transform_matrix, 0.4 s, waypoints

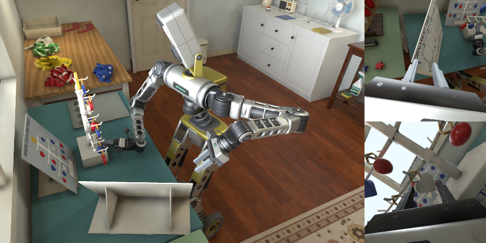R 470 -211 121, 86 -45 24, -16 -69 -71, 56. L 321 364 317, 59 -37 -72, -58 -81 -5, 36. Base. Camera 833 878 1026, -52 -62 -58, -78 63 2
right matrix: -0.488 -0.157 0.859 0.470 -0.572 -0.685 -0.451 -0.211 0.659 -0.711 0.245 0.121; gripper: 0.056
left matrix: 0.565 -0.578 0.589 0.321 -0.444 -0.814 -0.374 0.364 0.696 -0.050 -0.716 0.317; gripper: 0.036
base: 0.000 0.000 0.000

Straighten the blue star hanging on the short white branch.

right matrix: -0.473 -0.170 0.864 0.424 -0.498 -0.758 -0.422 -0.207 0.727 -0.630 0.274 0.131
